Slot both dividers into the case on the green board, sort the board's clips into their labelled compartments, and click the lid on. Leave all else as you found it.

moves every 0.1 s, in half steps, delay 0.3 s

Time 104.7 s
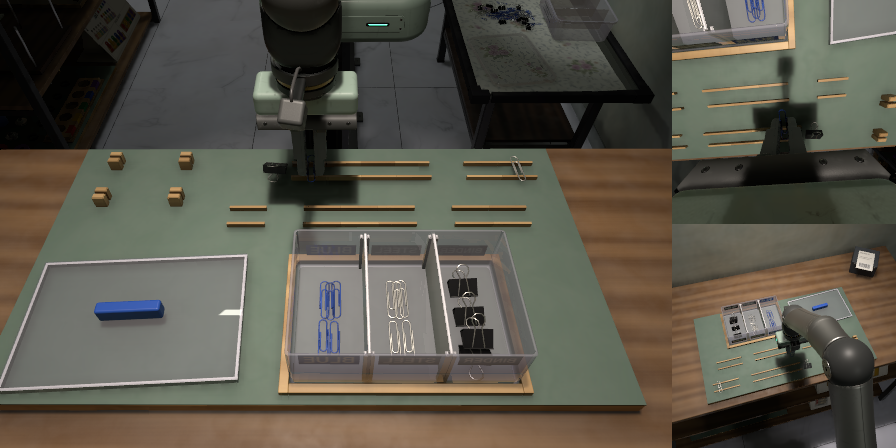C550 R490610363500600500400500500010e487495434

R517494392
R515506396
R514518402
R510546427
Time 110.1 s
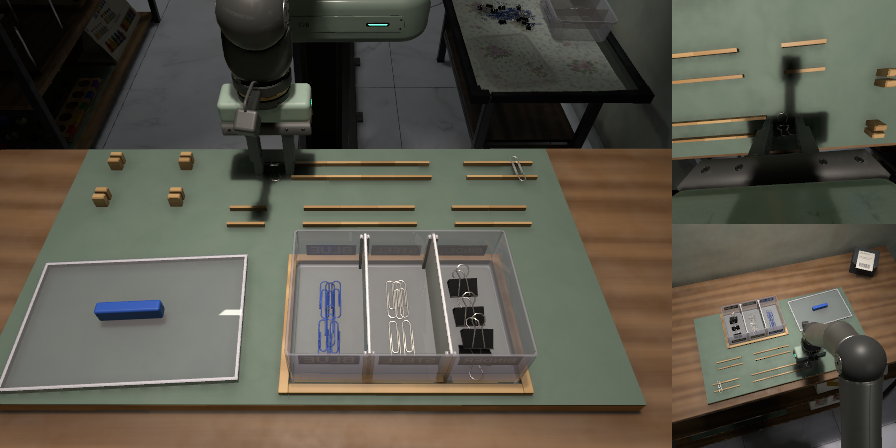C550 R476623378500600500400500500031e481494435

R552454456
R567458445
R572466440
R576472436
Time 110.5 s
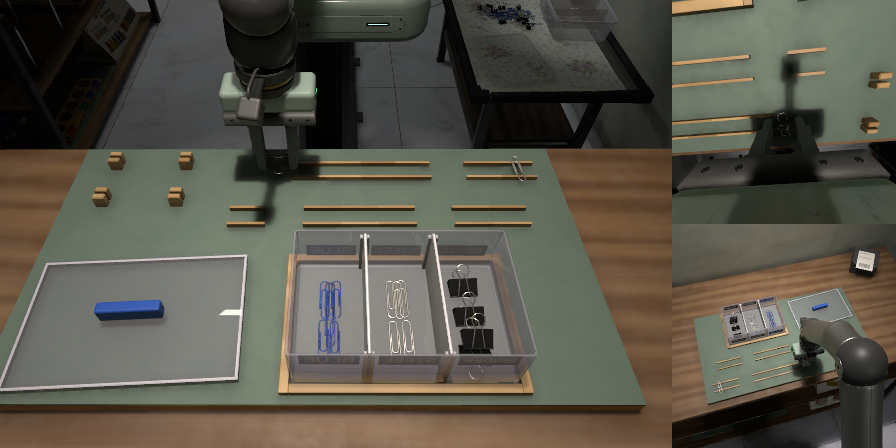C550 R479617375500600500400500500031e482492437

R576474436500500500500
R576472438
R576472438
R576476438
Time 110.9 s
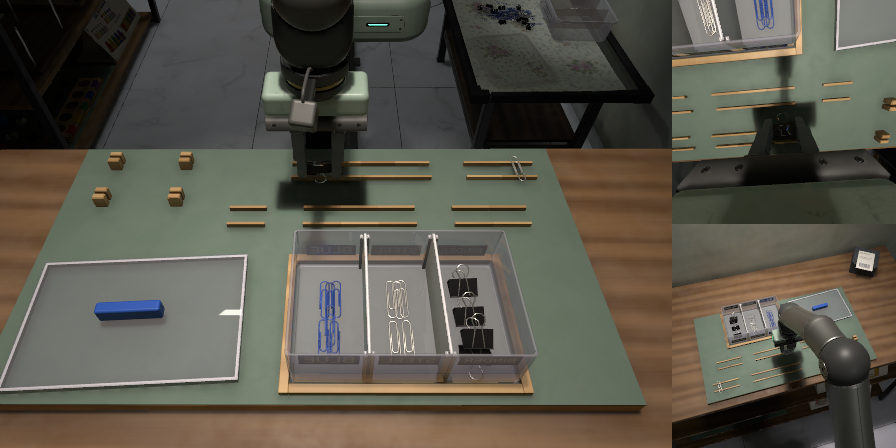C550 R494609362500600500400500500031e490495434

R576480436
R578486436
R578492436
R578500436
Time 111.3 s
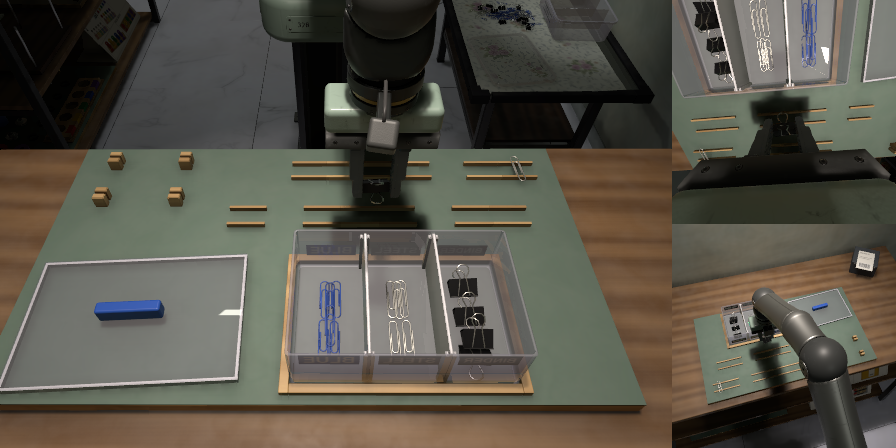C550 R511603348500600501400500500031e497502427

R572514440
R546548461
R520576482
R505568493
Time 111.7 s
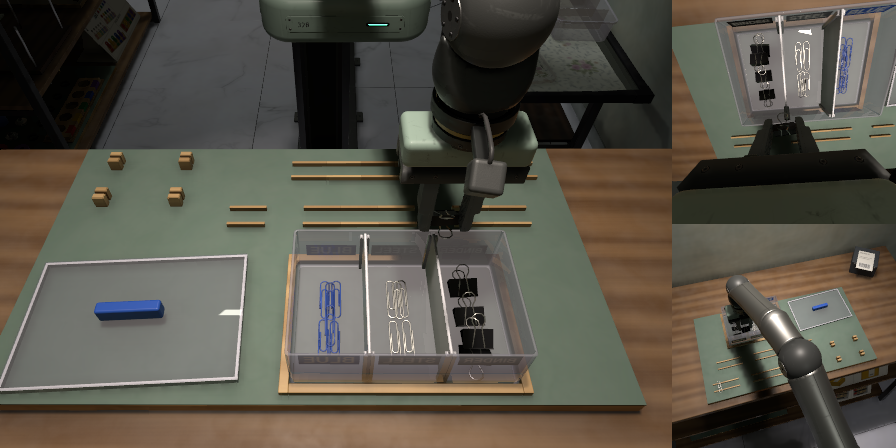C550 R528601333500600501400500500031e506517417

R500546498
R498522500
hold
hold
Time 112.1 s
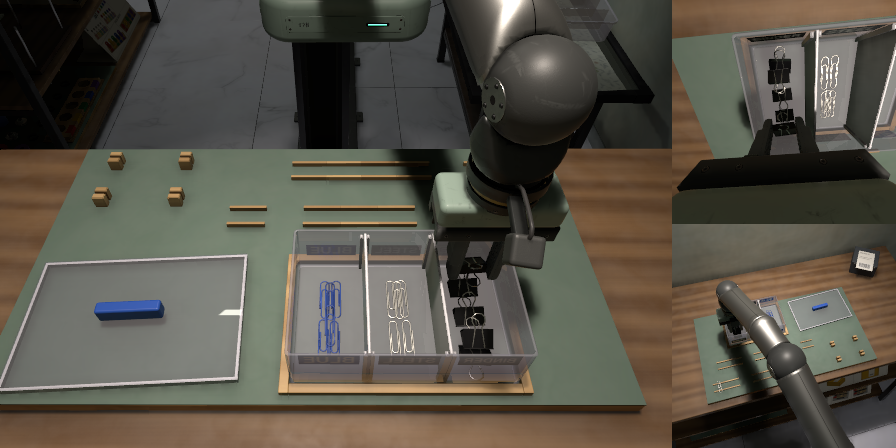C550 R534614327500600501400500500031e510531411

R500500500500502500510
R500500500500502500506
hold
hold
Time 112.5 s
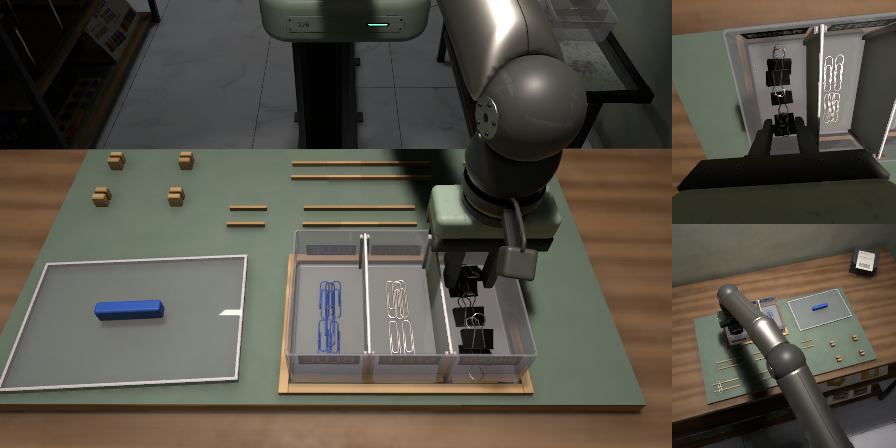C550 R534616327500600500400500500031e510531411

R500498500
R500486500
R502468502
R505444512
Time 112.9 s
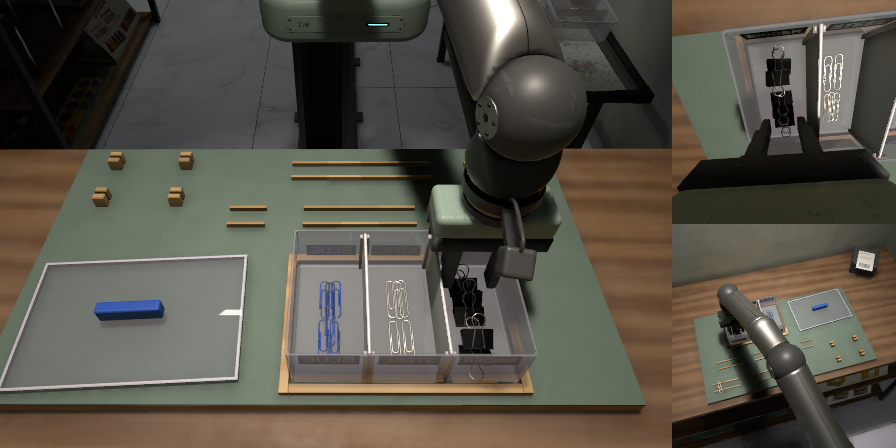C550 R534616327500600500400500501037e510531411

R513430527500500500486
R528448553
R540480576
R545498588
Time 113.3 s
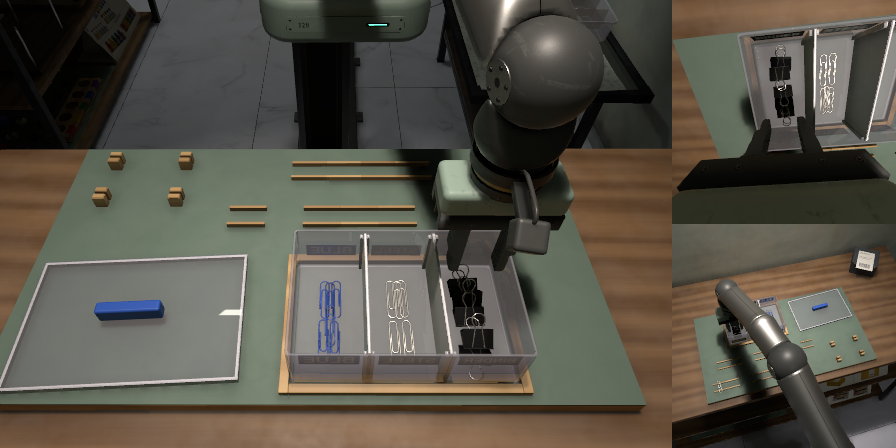C550 R535607329500600500400500501037e510527412

R543506588
R545514586e510454541
R545520586
R543524586
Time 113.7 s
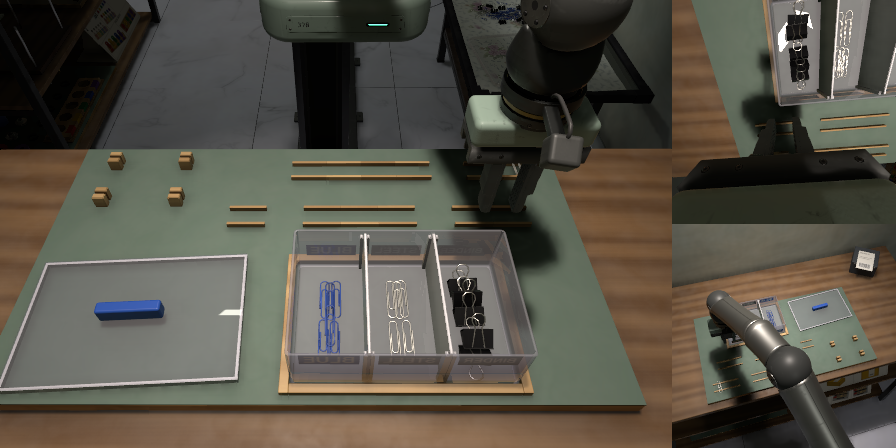C550 R544603346500600500400500501023e513512423

R543528586502498500500
R540534578
R536538571
R525536548
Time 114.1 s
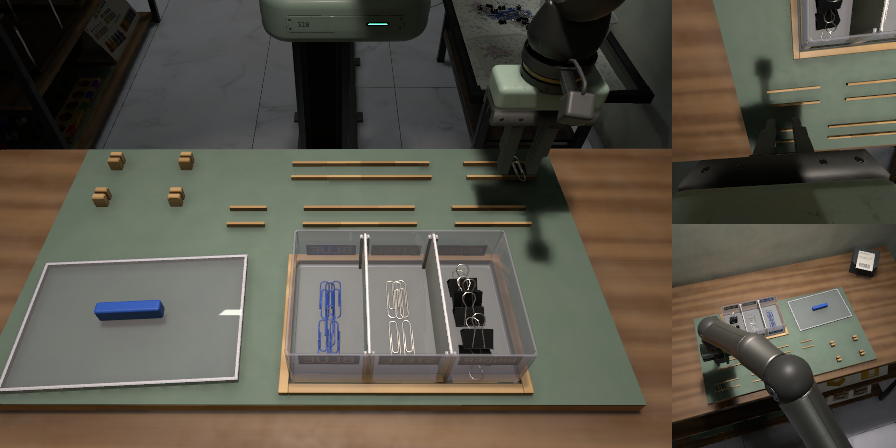C550 R554608365500600500400500501023e517503432

R512530523
R503518508
hold
hold
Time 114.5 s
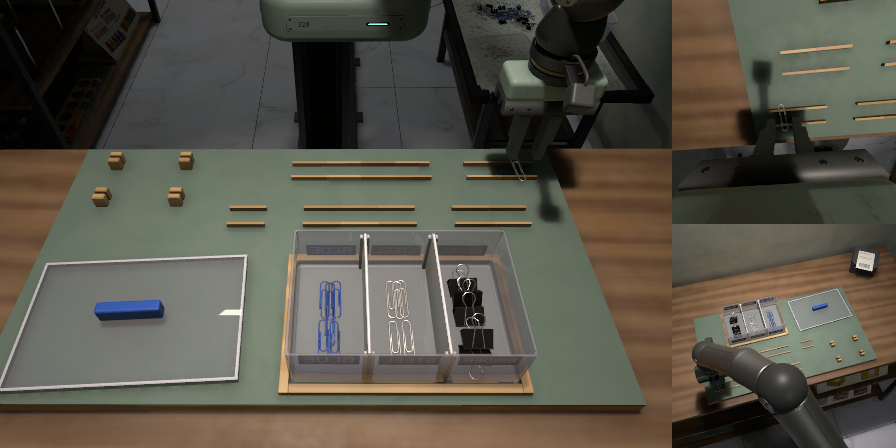C550 R561615377500600500400500500023e521501436

hold
R502512500
R502522500498500500500
R500524500
R500520500
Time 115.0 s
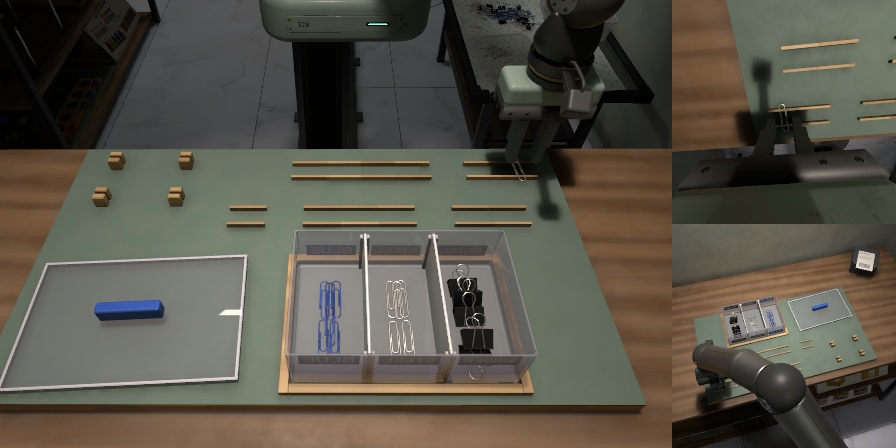C550 R561617378500600501400500500023e522501436

R500514500
R500508500
hold
hold
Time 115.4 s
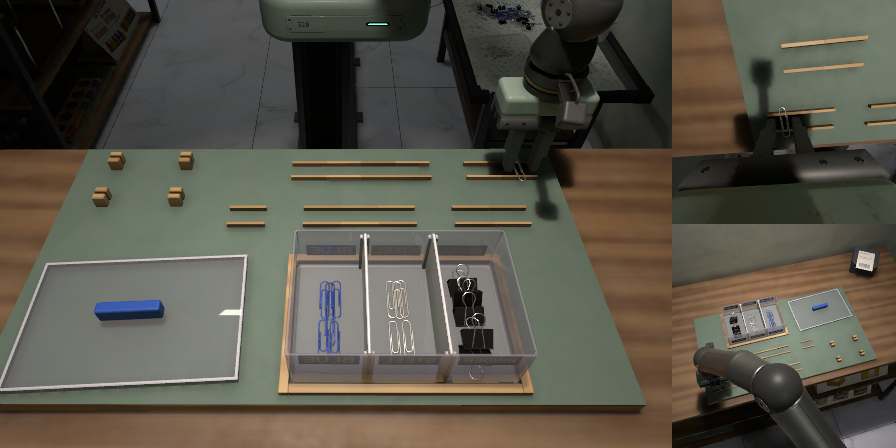C550 R562622378500600500400500500023e523503434

R500500498500500500477
hold
R500500500
hold
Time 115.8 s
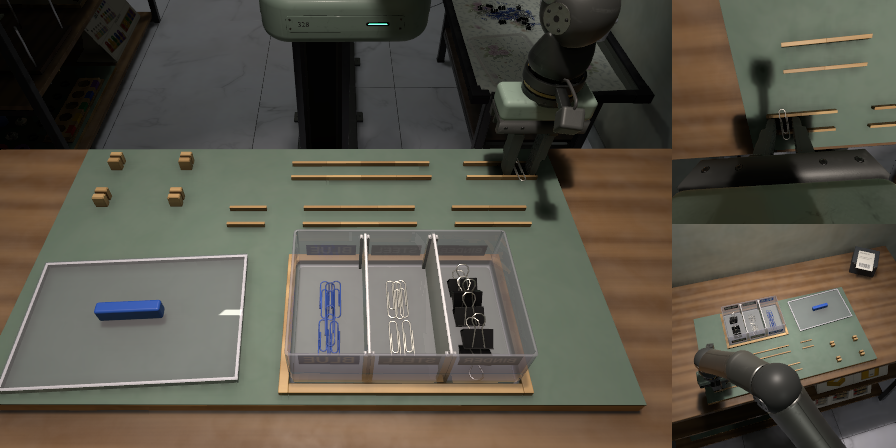C550 R562623378500600500400500500023e524504434

R500498500
R498484496
R493468491
R477454470
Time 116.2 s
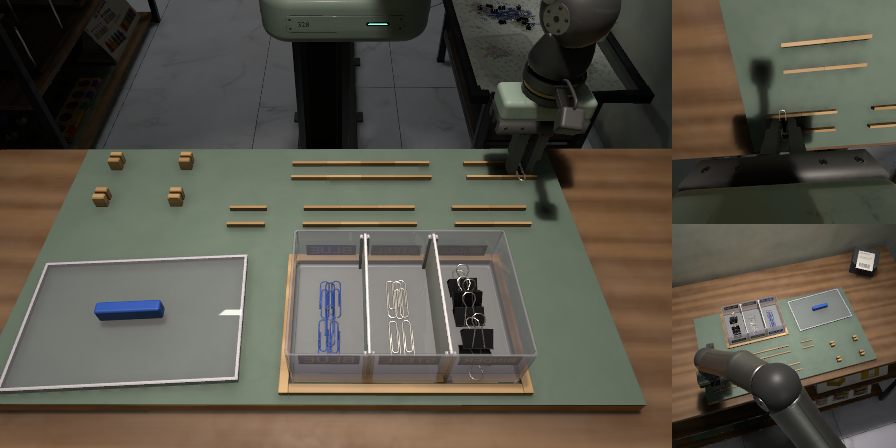C550 R562623378500600500400500500010e524504434

R460448446
R451452431
R446460425
R444466423
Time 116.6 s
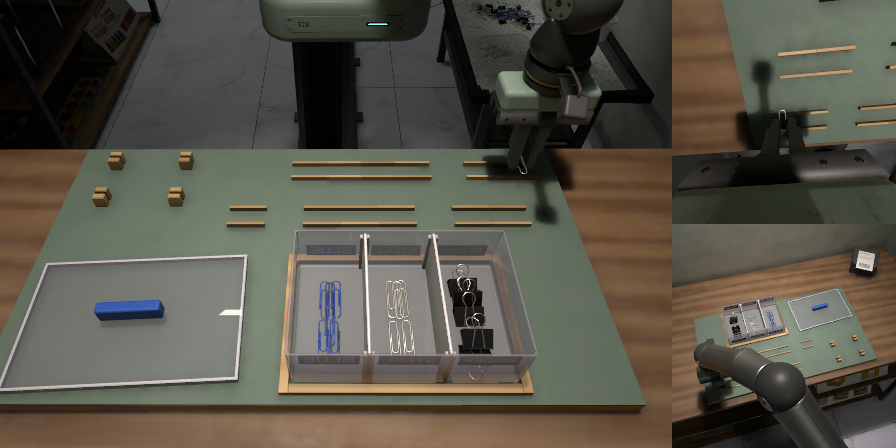C550 R559616375500600499400500500010e521502435

R442468422
R441476420
R441482418498500500500
R439490418
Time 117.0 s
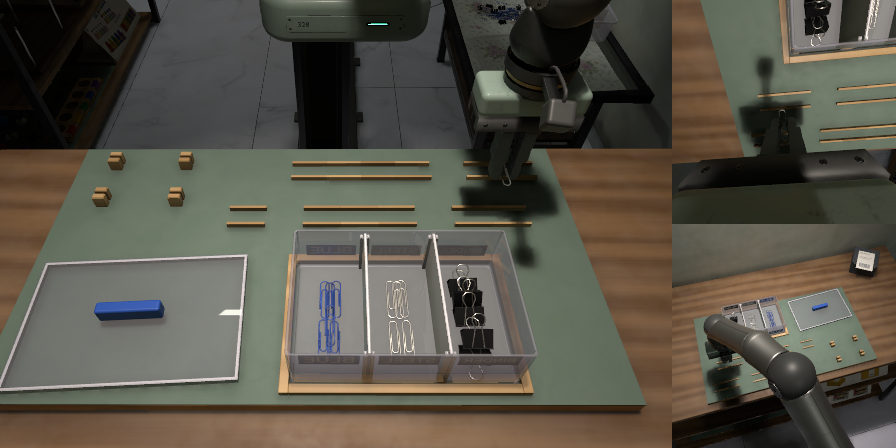C550 R547607359500600500400500500010e514503430

R439496418496500500500
R439500416
R441504418
R443518421496500500500
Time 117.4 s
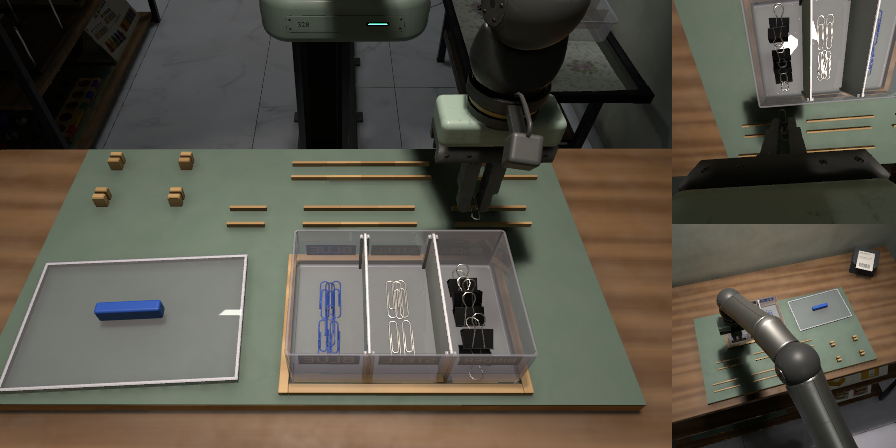C550 R533602341500600500400500500010e508511422

R448538429
R467564453
R486584477
R497570492
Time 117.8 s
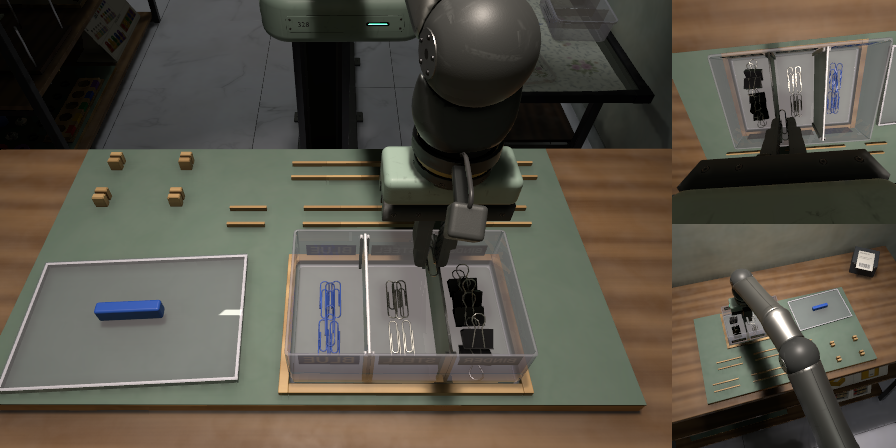C550 R520604323500600498400500500010e502526411

R498546498
R500522502
hold
hold
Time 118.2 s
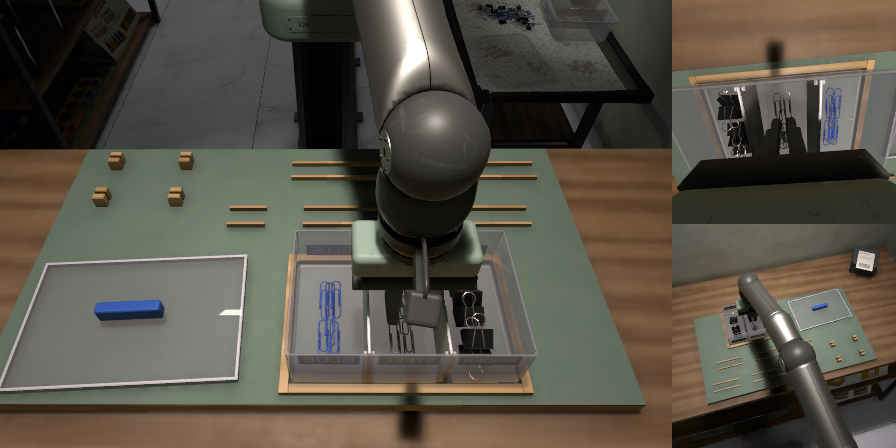C550 R515619317500600497400500500010e501540405

R500500500
R500500500500500500510
R500500500500500500508
hold
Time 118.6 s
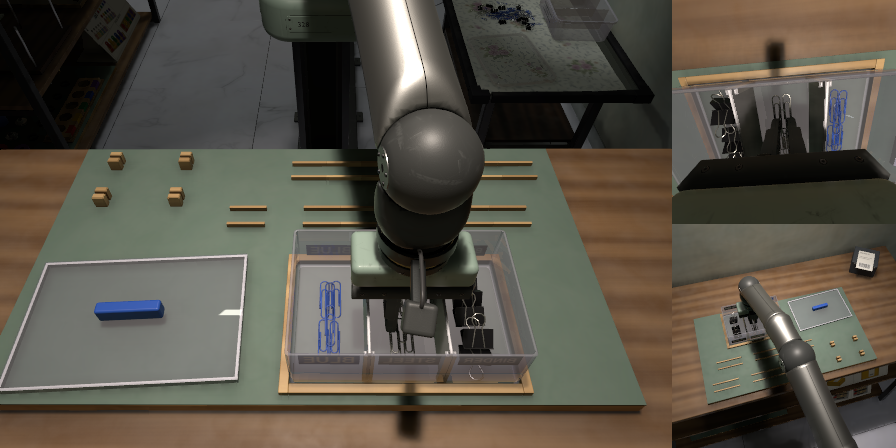C550 R515622317500600497400500500010e501541405

hold
R500498500
R500484500
R500464500
R500436500
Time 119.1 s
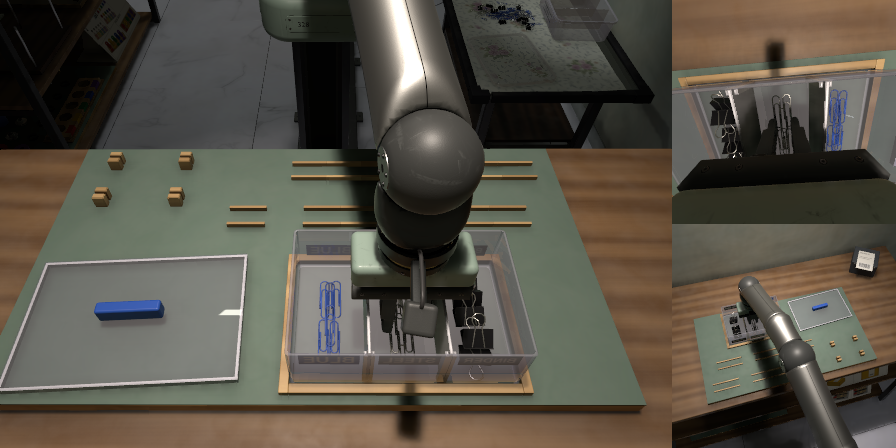C550 R515622317500600497400500500018e501541405

R496418500
R476420501
R450438501500500500540
R422468500500500500540
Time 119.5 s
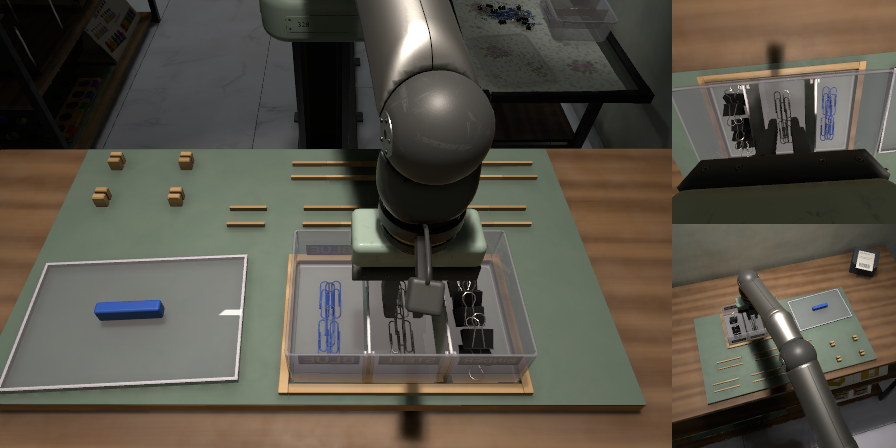C550 R515611317500600496400500500018e501537406

R405490500500500500540
R400500500500502500540
R400500502500502500540
R400502502500500500540
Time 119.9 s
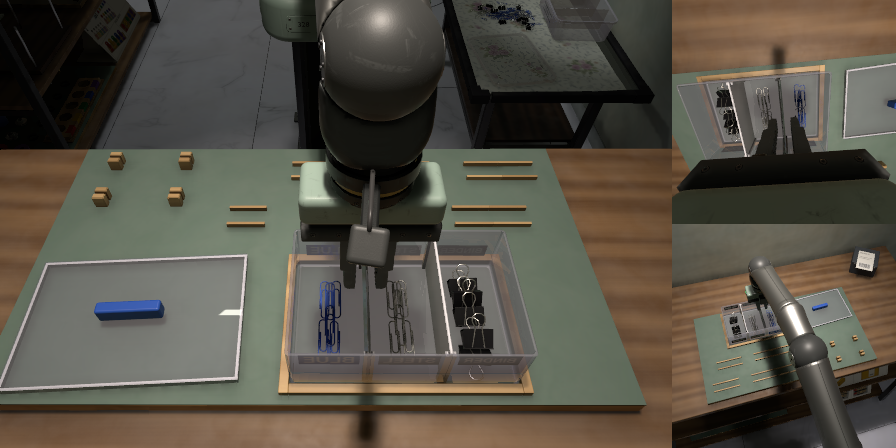C550 R502600317500600496400500500018e495530408

R400502500
R400504500502498500500
R400510502
R402520502502498502500
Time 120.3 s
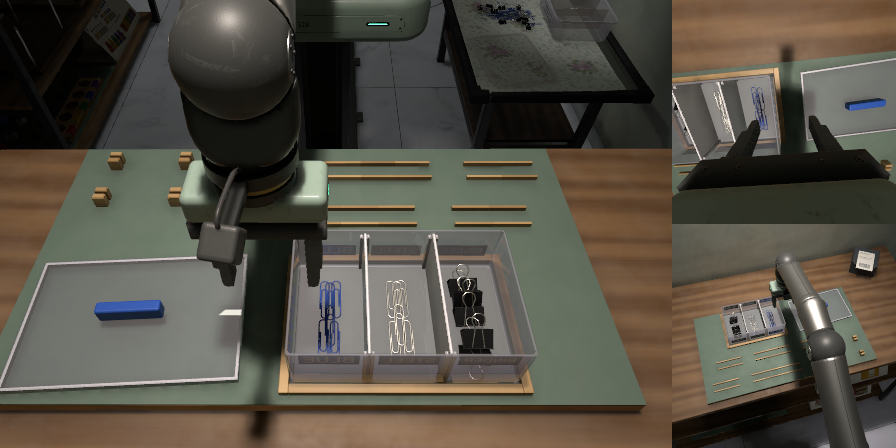C550 R479600318500600496400500501085e484527409

R404524502502496502500
R408534502504494500500
R416538503504494500500
R444538500
